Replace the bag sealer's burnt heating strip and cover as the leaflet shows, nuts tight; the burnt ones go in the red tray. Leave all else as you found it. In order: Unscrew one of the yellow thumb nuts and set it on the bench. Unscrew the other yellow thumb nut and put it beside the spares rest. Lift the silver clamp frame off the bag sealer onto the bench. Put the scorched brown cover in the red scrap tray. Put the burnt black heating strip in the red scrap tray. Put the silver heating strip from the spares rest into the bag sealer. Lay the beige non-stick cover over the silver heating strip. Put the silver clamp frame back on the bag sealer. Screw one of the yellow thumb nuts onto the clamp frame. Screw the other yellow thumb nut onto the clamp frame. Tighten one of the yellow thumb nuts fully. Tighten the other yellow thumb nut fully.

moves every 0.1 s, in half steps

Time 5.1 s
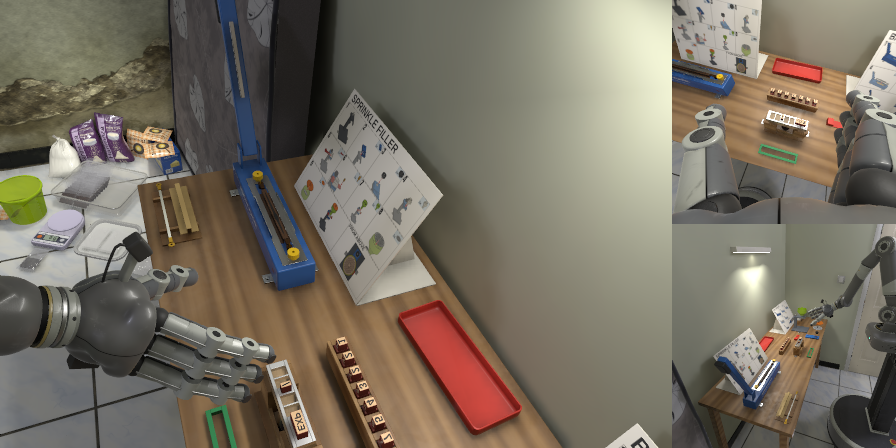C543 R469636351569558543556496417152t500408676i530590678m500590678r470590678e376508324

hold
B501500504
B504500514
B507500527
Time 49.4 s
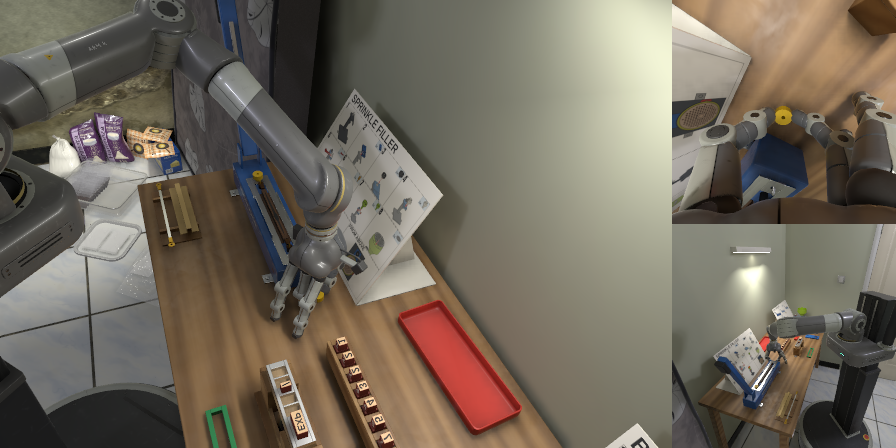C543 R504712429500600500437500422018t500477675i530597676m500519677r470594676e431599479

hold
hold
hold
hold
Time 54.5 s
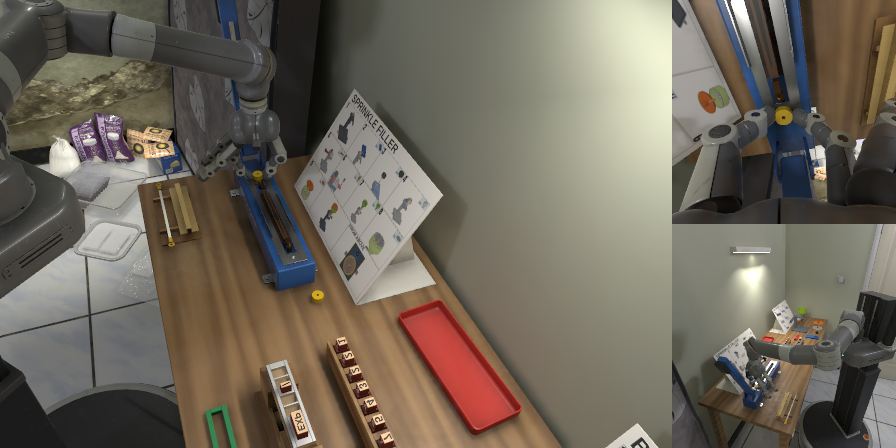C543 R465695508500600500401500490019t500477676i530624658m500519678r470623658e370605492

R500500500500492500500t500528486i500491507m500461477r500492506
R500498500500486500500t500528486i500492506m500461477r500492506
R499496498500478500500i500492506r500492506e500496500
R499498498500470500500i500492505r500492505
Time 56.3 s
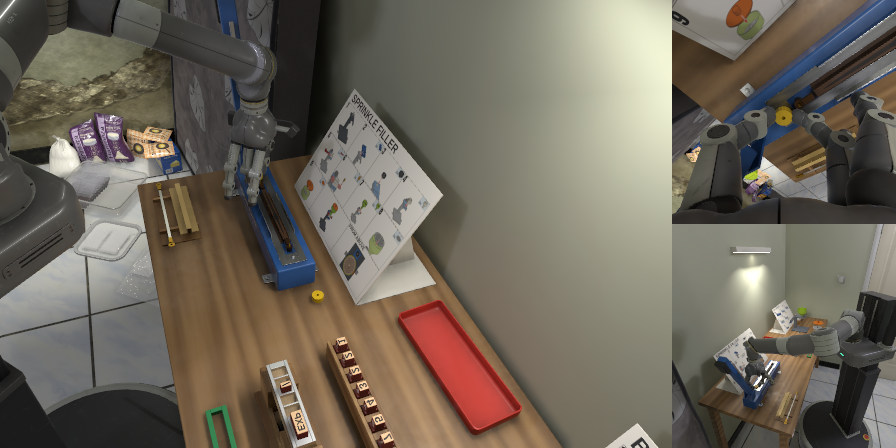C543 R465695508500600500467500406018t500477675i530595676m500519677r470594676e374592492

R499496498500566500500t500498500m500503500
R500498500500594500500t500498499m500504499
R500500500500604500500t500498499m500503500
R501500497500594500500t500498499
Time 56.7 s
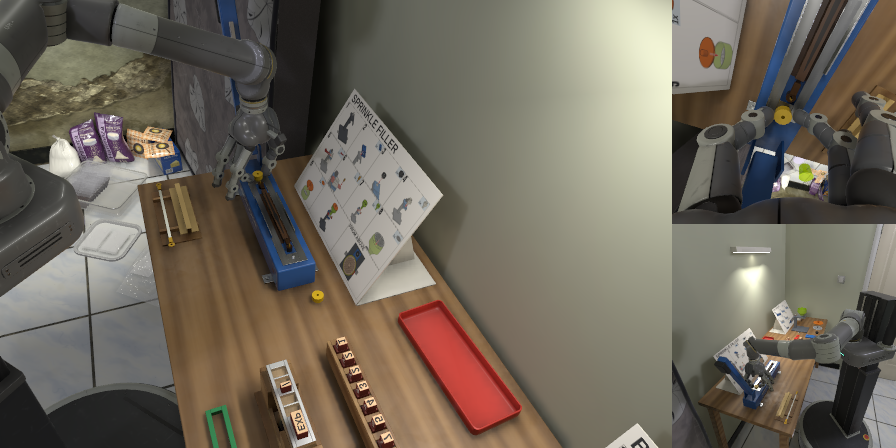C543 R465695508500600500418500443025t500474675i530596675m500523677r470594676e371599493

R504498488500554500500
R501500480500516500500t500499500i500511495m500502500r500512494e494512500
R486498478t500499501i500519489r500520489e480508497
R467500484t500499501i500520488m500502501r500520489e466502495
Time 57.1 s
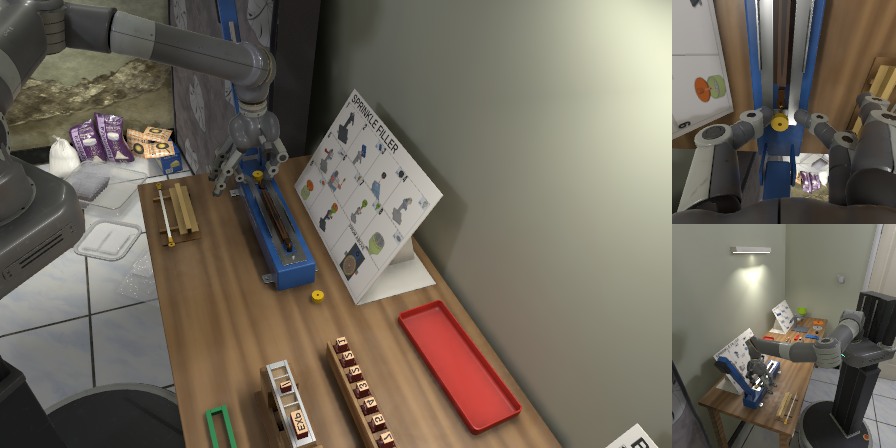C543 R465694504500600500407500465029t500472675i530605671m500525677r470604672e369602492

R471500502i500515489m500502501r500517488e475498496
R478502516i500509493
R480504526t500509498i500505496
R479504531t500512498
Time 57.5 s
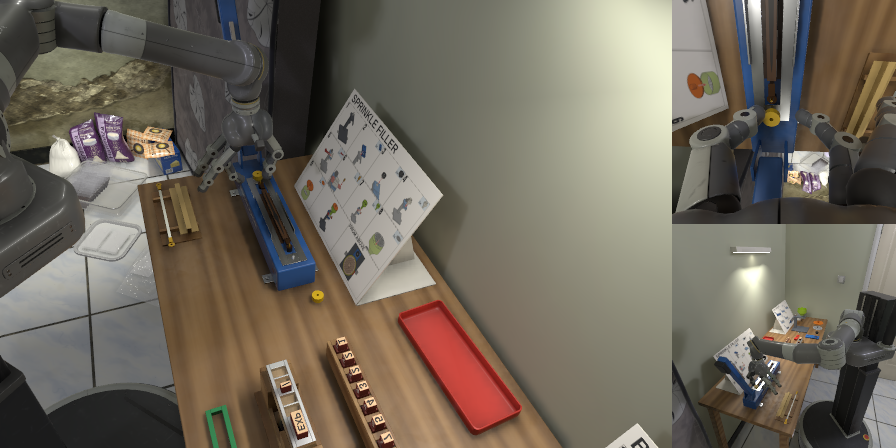C543 R462694506501600500406501465042t500461678i530620661m500526678r470620661e365602492

R476504528t500516497
R487504524t500518496r500501500
R535502526t500518496
R572502527t500515496
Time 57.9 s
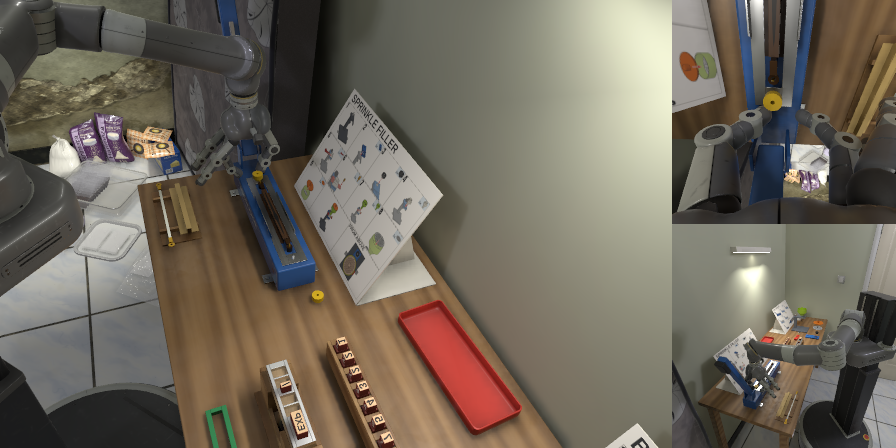C543 R462694512501600500407500464029t500474675i530621660m500526678r470622659e368603492

R559502511t500502499i500501499r500499500
R524500489t500495501i500502498r500501499
R509498473t500492502m500495499r500502498
R516500467499500498500m500493499
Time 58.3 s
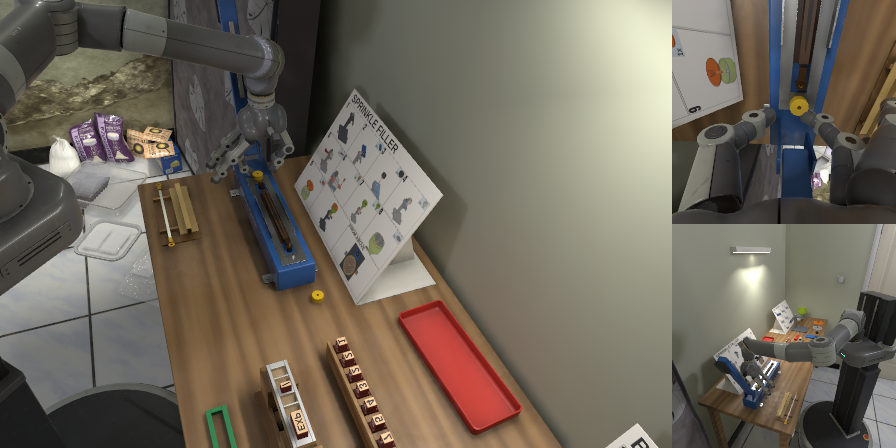C543 R469694512499600500407500465035t500475675i530622659m500534680r470622659e375603493

R522500467m500490498
R511502466m500484497
R468502469m500480496e456500497
R431500474m500482495e425498493
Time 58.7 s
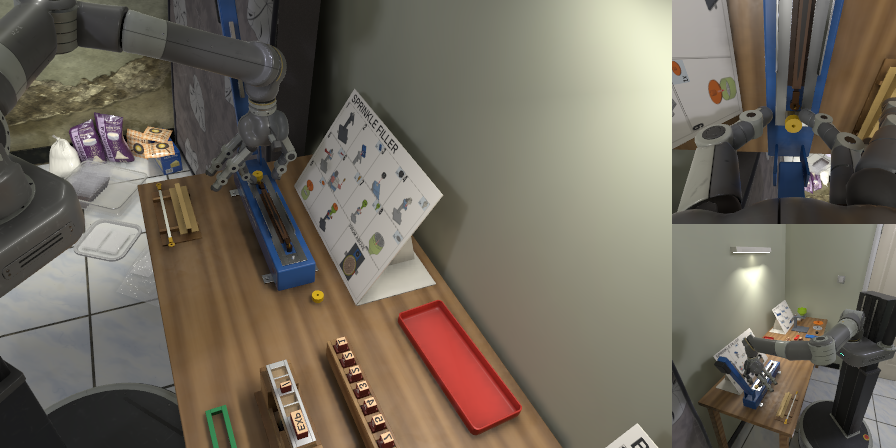C543 R468694505500600500406500465031t500472676i530623658m500526678r470623658e373602493

R442498493m500495498
R473500514i500501499m500504501r500501499
R482504528t500508498m500507502
R477502532t500511498
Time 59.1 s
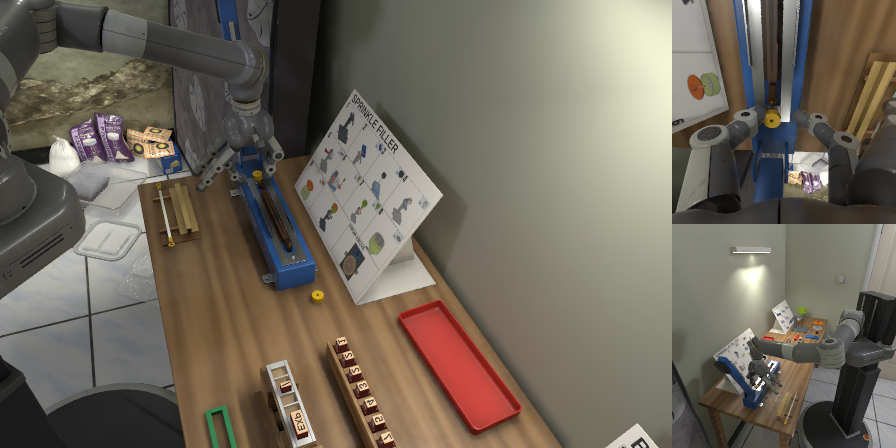C543 R462694505501600500406501466038t500462677i530624657m500524677r470623658e366602492

R474502528t500514498m500503501
R489502523t500517497
R537502525t500517496
R573502527t500514496
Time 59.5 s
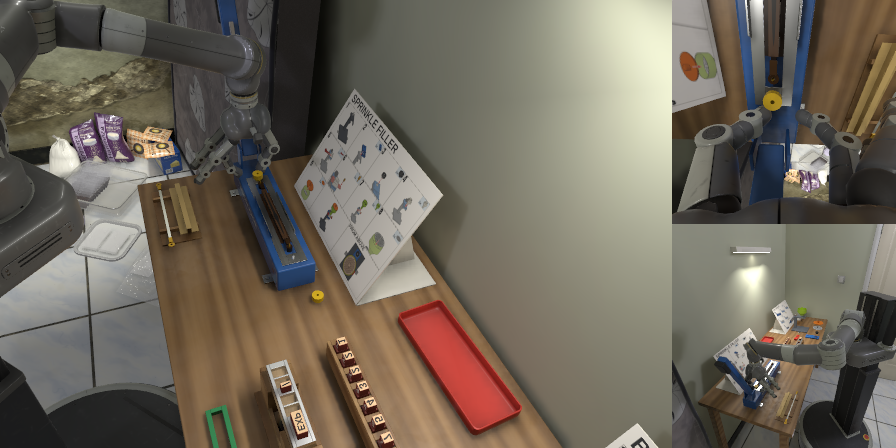C543 R462694512500600500407500464029t500473675i530624657m500526678r470624658e368603492

R559502511t500502499
R523500487t500495501
R509498473t500493502m500495499
R516500467m500494499e499506503
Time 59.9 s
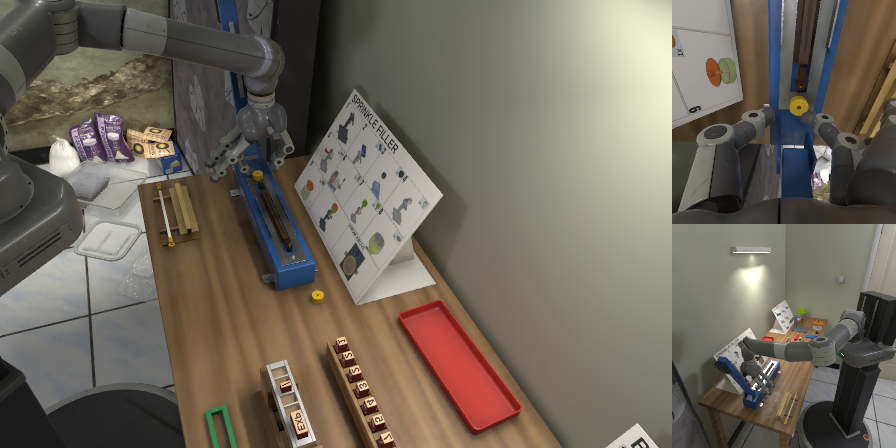C543 R469694513499600500406499465036t500474675i530624657m500534679r470624658e376602493

R521502465m500490498
R511502466m500484497
R468500469m500481496
R431500474m500483496
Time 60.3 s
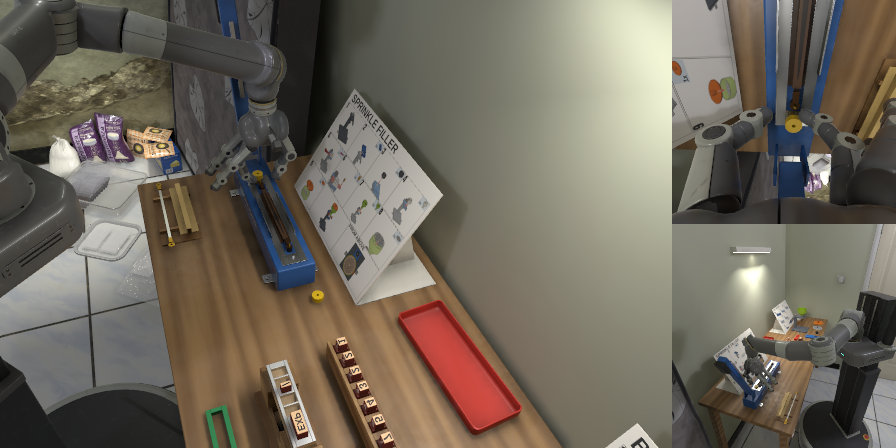C543 R468694505500600500406500465031t500472676i530624657m500526678r470624658e373602493

R440498492m500495499
R473500514i500501500m500503501r500501499
R483504530t500508499m500506502
R478502533t500511498
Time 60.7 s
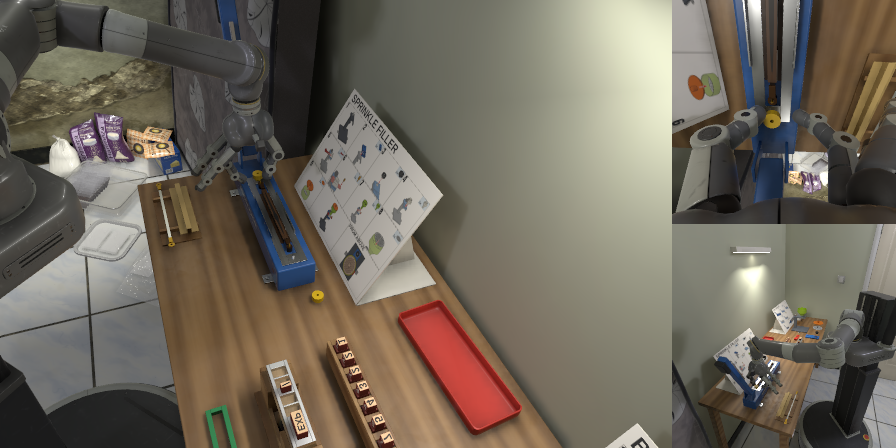C543 R462694506501600500406501466038t500462677i530625656m500523677r470624657e366602492

R474502528t500513498m500503501
R477504519t500516496
Rt500517496
Rt500515496m500501500
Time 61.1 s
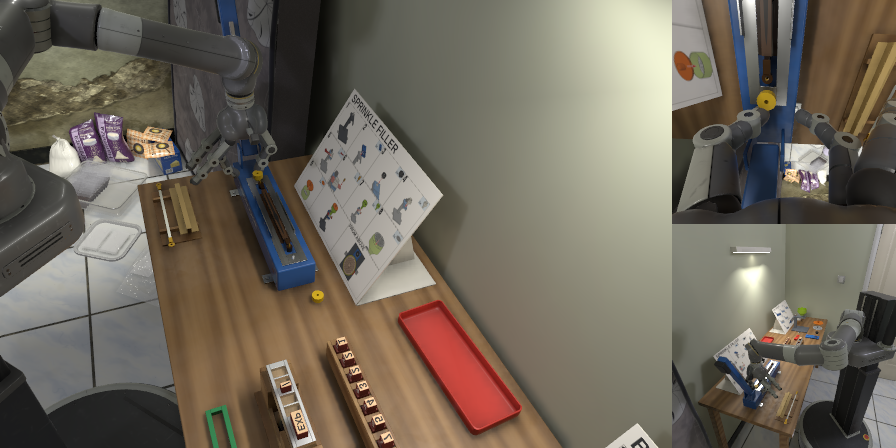C543 R458694511500600500407500464033t500470676i530625657m500526678r470625657e364602492

R501500496t500512497
R504500494
Rt500506498
Rt500504499
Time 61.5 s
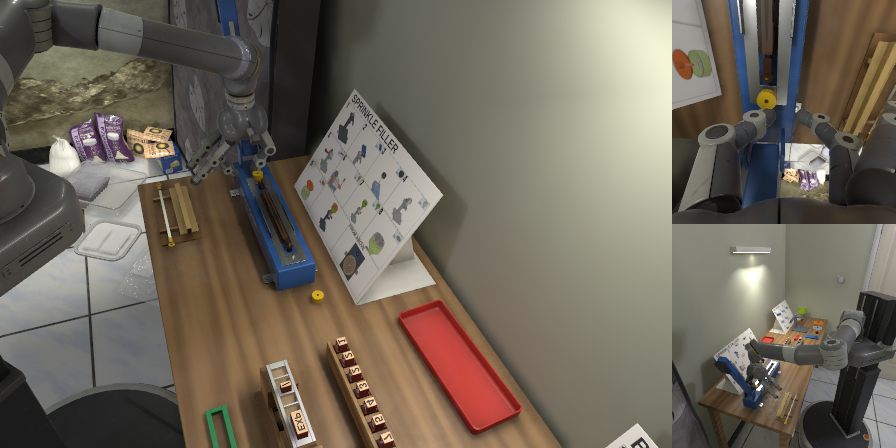C543 R458694511500600500407500464026t500477675i530625657m500527678r470625657e364602492

R511498496t500502499
R548498510t500501499
R580498520t500499500e571516508
R560500508t500496501e551512505
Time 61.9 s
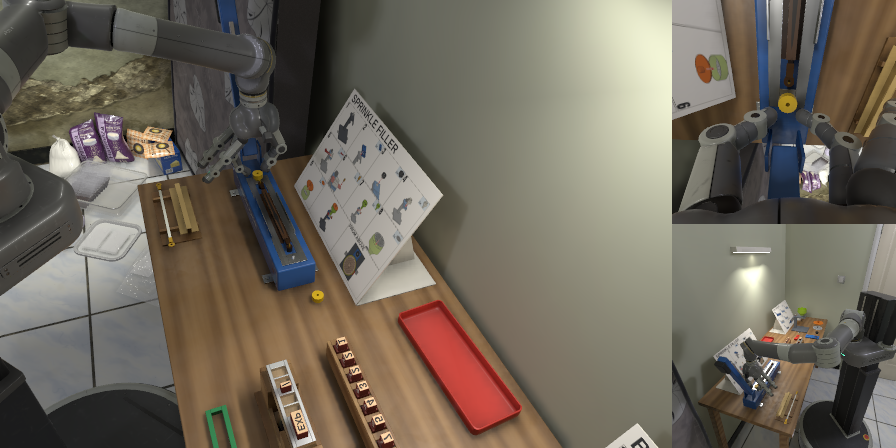C543 R467694513500600499407500464025t500478674i530625657m500527678r470625657e373603493

R520502491t500494502
R509500473t500494502m500493499
R516500469m500492499
R522502467m500490498
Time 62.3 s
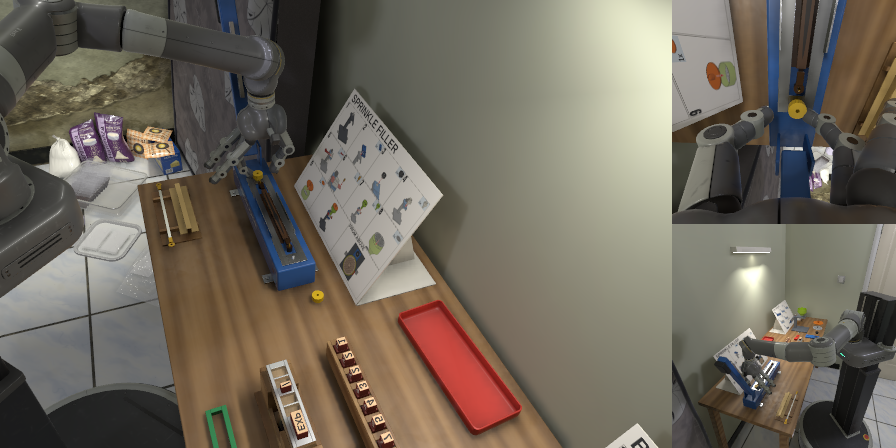C543 R469694511499600500406499465041t500473676i530625657m500537680r470625657e375603493

R510502469m500485497
R469502469m500481496
R434500471m500482496
R443498491m500495499
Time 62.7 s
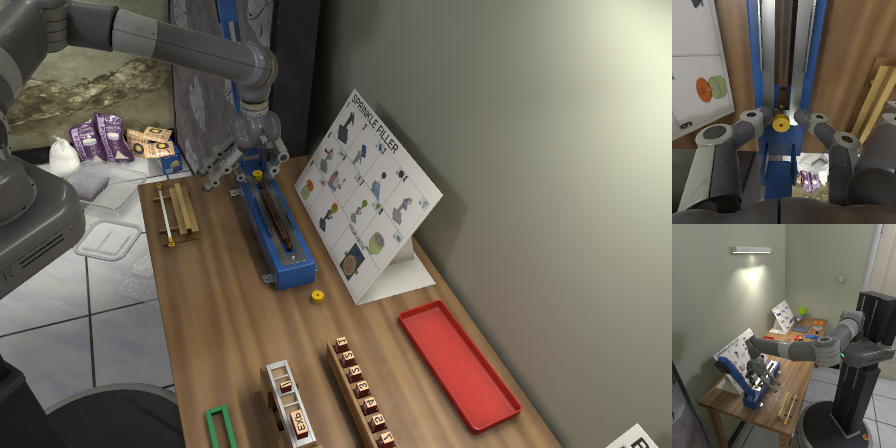C543 R464694504500600500406500465028t500470676i530625657m500522677r470625657e369601492

R473500514m500503501
R483502530t500508498m500507502
R477502532t500511497
R474502528t500514497
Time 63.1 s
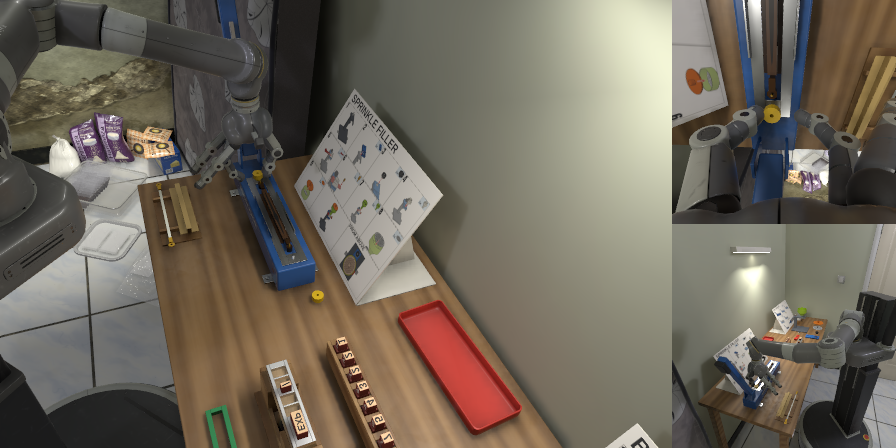C543 R461694508501600500406501465041t500461678i530625657m500525678r470625657e365601492

R489502523t500517496
R537502525t500518496
R573500527t500514497
R561500510t500502500e555512506
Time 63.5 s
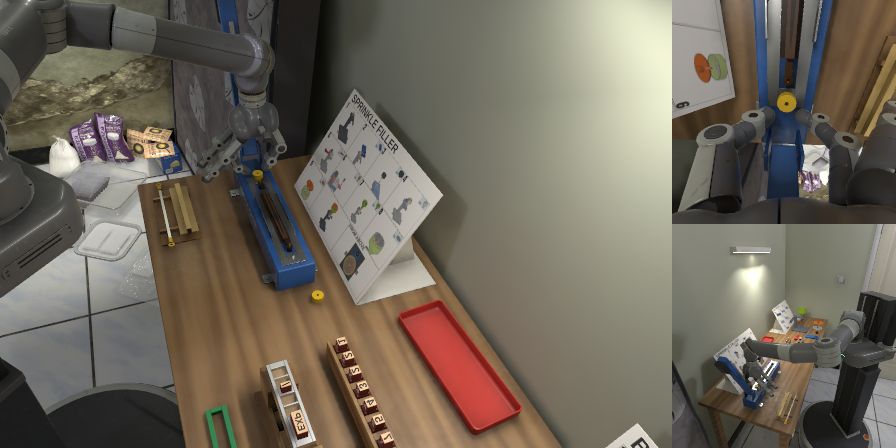C543 R467694514500600499407500464026t500477674i530625657m500526678r470625657e373602493

R525500487t500495502
R511498473t500493502
R516500467m500494498
R522502467m500490498
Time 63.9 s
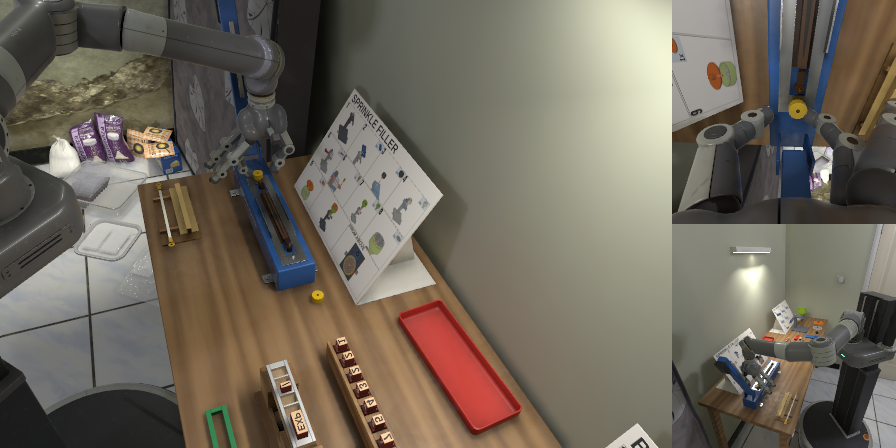C543 R469694511499600500406499465041t500473676i530625657m500538680r470625657e376603493

R514502469m500484497
R489502476m500481496
R467502484499506498500m500481496
R465502504499532498500m500487497
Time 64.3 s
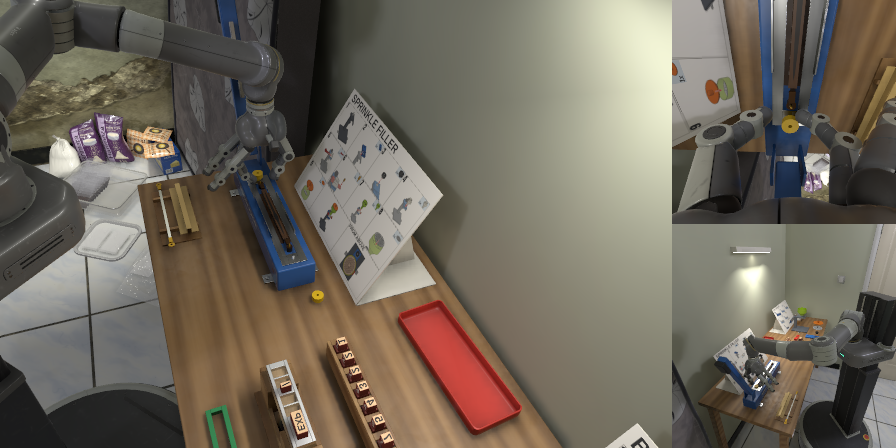C543 R468694505500600500406500467028t500472676i530625657m500523677r470625657e373602493

R481504518500552500500m500496499
R494504513500538500500m500503501
R500502506500516500500m500505501
Rm500505502
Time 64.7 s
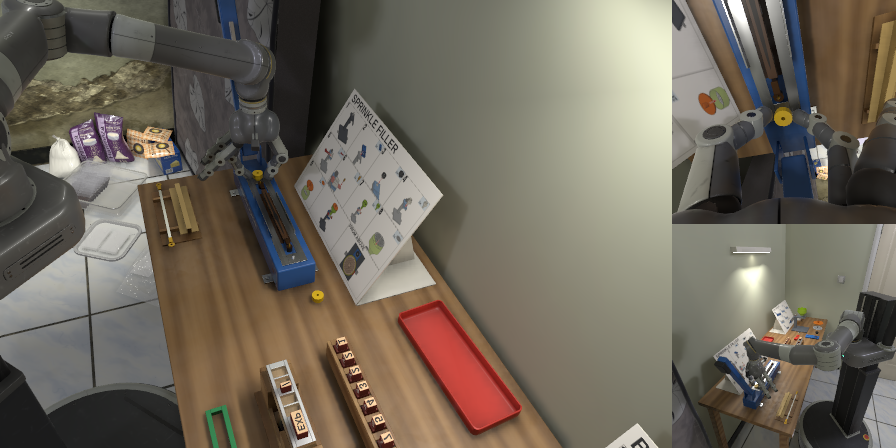C543 R465695508500600500400500493027t500472676i530625657m500522677r470625657e369605492

Rm500504501
Rm500503501
hold
Rt500505500m500495500
R500496500500498500500m500496500
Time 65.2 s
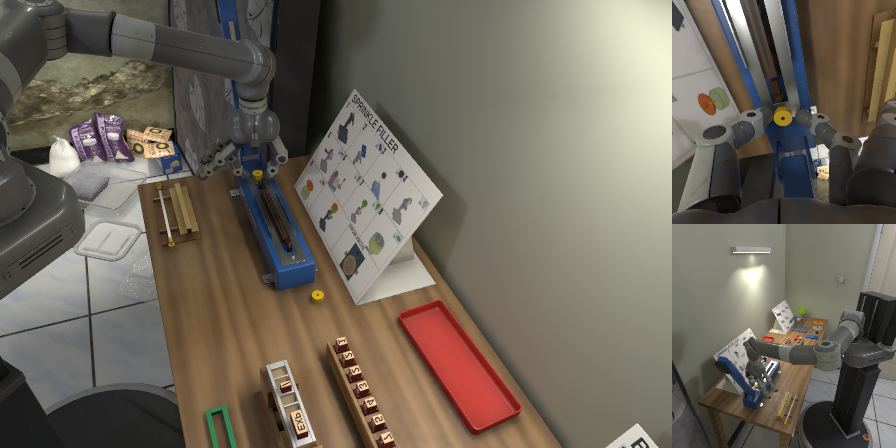C543 R465695508500600500400500493030t500472676i530625657m500526678r470625657e370605492

R500494500500496500500t500504499i500499501m500493498r500498502
R499496498500494500500t500504500i500499500m500496500r500500501
R499500498500488500500t500500499m500495500e500500500
R500500500500470500500t500501499m500499500
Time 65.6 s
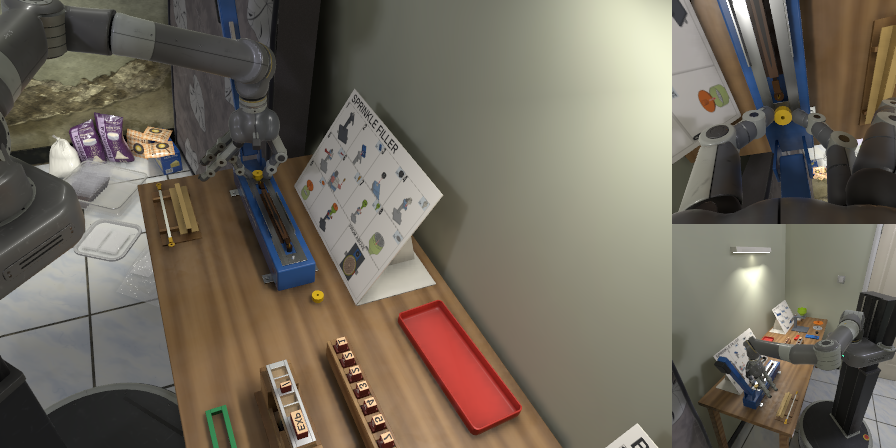C543 R465694508500600500401500487022t500475676i530622660m500520678r470625657e370605492

R500500500500448500500t500507498i500501499m500492497r500497502
R502498499500424500500t500512496i500499501m500485494r500495505e504472501
R501500497500406500500t500514495i500495504m500482492r500492507
R501500497500398500500i500493505r500492506
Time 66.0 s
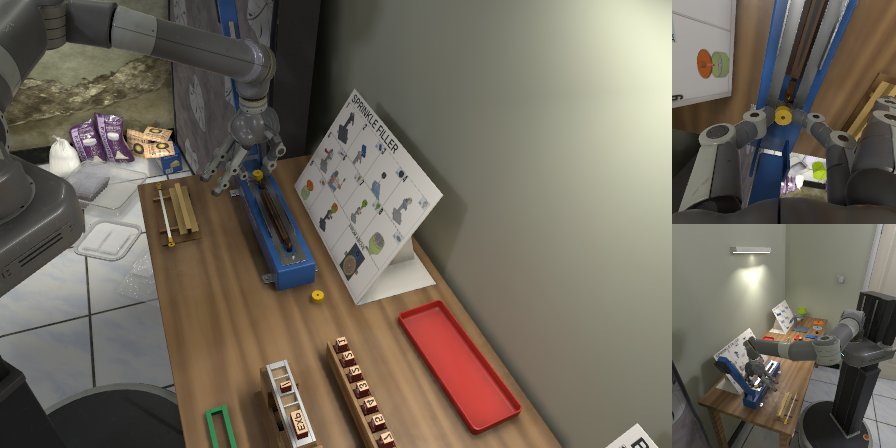C543 R465694508500600500422500437019t500477675i530617663m500519677r470618663e371598493

R501498497500398500500t500513496i500493505m500481493r500492506
R499498498500426500500i500495503m500482493r500492505e508476499
R499498498500466500500r500492505
R500496500499490498500
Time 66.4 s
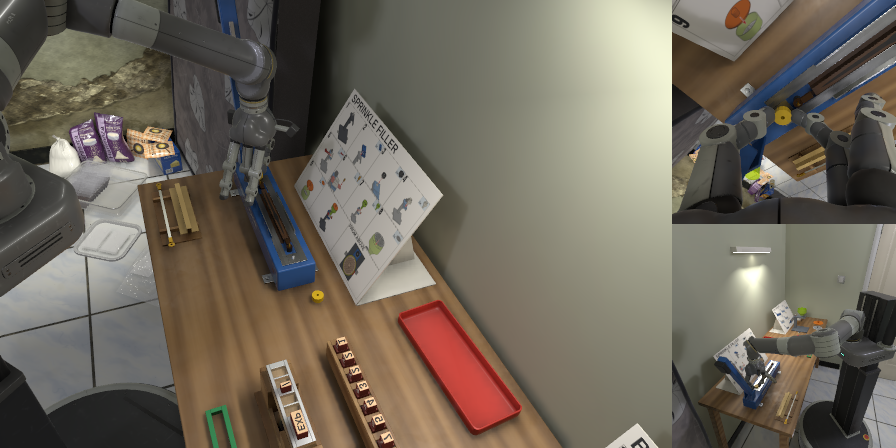C543 R465694508500600500466500406019t500476676i530605672m500518677r470608670e373592492

R500494500t500514495i500504498r500493504
R499492498500500500500r500493504
R499490498
R499490498r500495502
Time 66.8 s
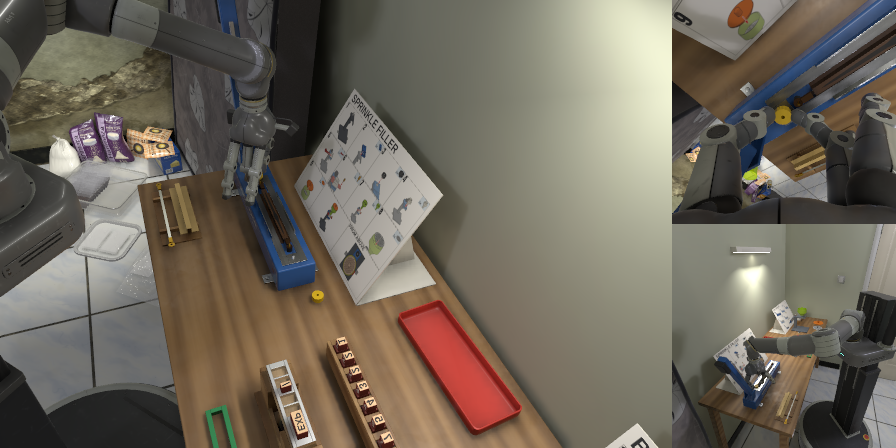C543 R465694508500600500468500405019t500477676i530607671m500519677r470601674e373592492

Ri500499500
hold
Ri500497501r500496501
Rt500513496i500496502m500484494r500497501
R500492500500502500500t500506498i500499501m500493497r500499500
R500496500500504500500t500499500i500502499m500501500r500503499
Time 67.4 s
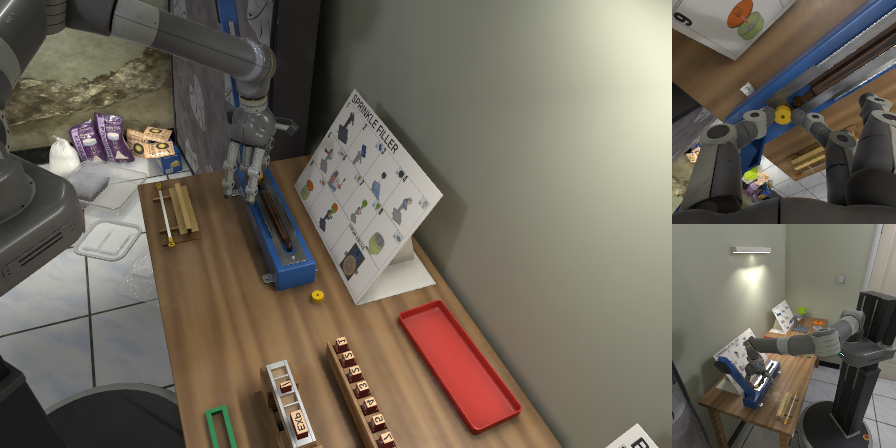C543 R465694508500600500467500406019t500476676i530604672m500519678r470595676e373592492

R500498500500516500500t500498500m500502500
R499502498500532500500t500497500m500503500
R499504498500552500500t500496500m500503500
R500502500500572500500
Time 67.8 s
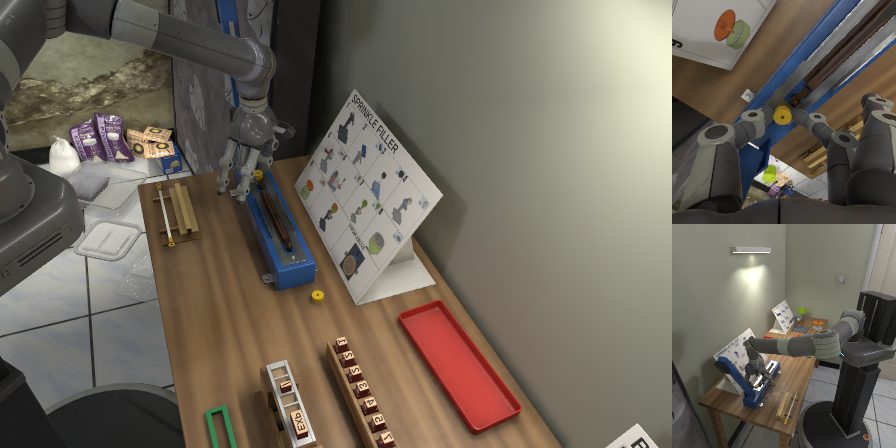C543 R465694508500600500445500416025t500473676i530606671m500522678r470598675e372595492

R500500500500584500500
R498502501500586500500t500500499i500507495m500502500r500511494e487540500
R501500502502586499500i500513491m500502500r500516490
R499500503502584499500t500501500i500514489m500502500r500516490
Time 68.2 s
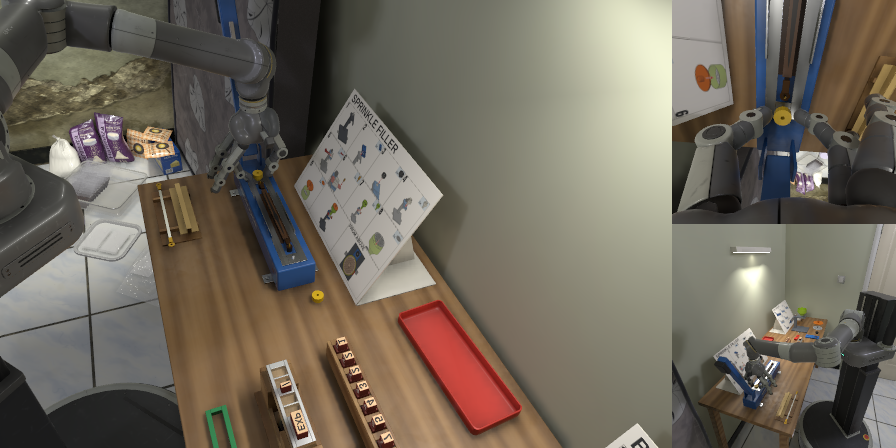C543 R465694508500600500405500467029t500472676i530612667m500524678r470606670e370603492

R500500500500558500500i500511491m500502500r500515490
R500500500500524500500i500507494r500511492
Rr500509493
Ri500503498
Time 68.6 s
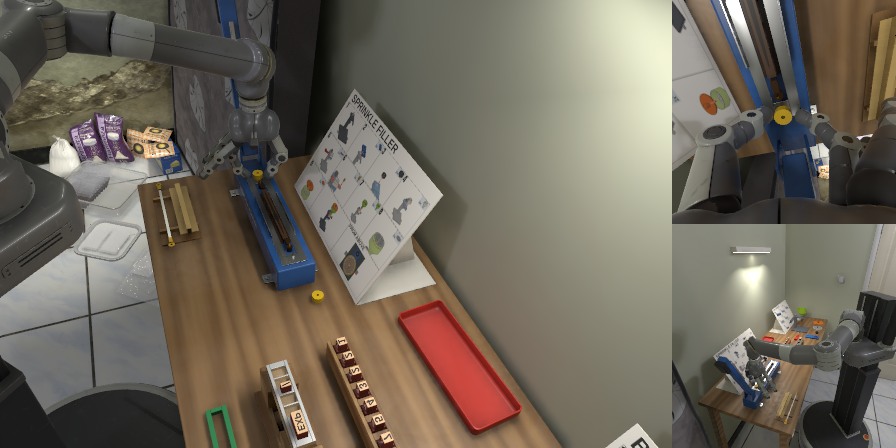C543 R465694508500600500400500494030t500472676i530624658m500526678r470621661e369605492

Rt500502500m500498500r500504496
R500500500500498500500t500505500m500490500
R500500500500496500500t500505500
R500500500500494500500t500505500m500495500
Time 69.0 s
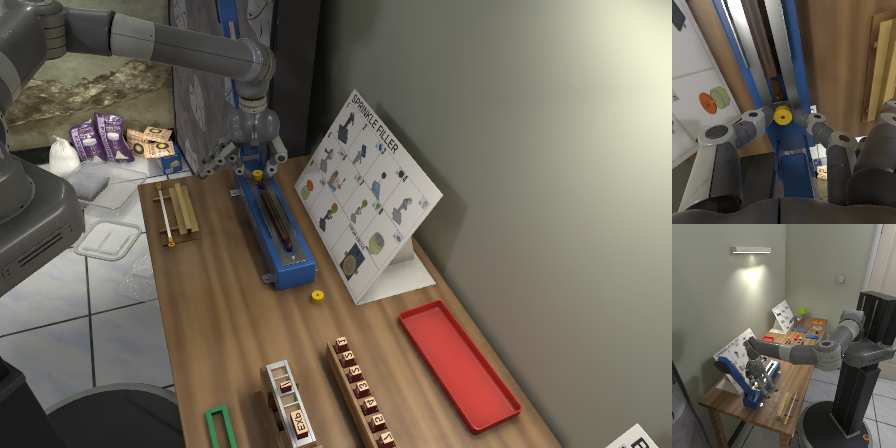C543 R465694508500600500400500492022t500475676i530625657m500520678r470621660e369605492

R501500497500492500500t500502499m500498499
R501500497500476500500t500506498i500498502m500491496r500502498
R500500500500458500500t500511496i500494505m500483493r500498501e501488504
R500498500500434500500t500513495i500491508m500479491r500495504
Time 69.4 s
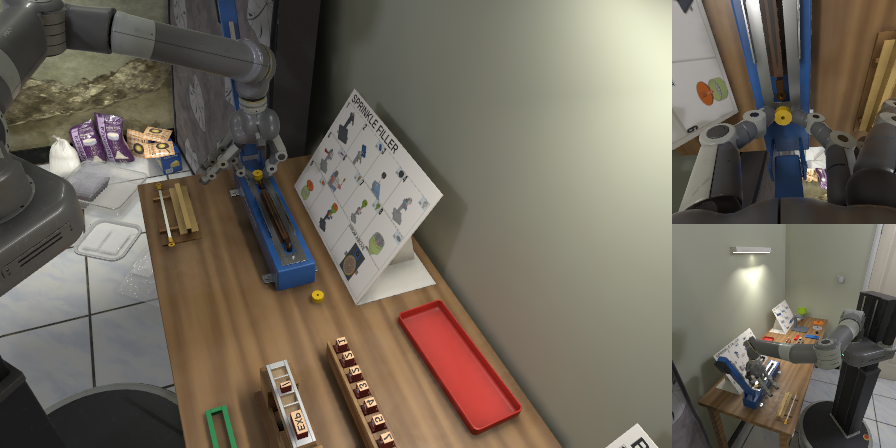C543 R465694508500600500403500474020t500476676i530623659m500519678r470618662e370603492

R502500499500410500500t500513495i500491507m500480492r500494505
R501498497500400500500t500513495i500492506m500480492r500495503e511460500
R501498497498398501500i500492506r500496502
R500498500498412501500i500492505r500497502
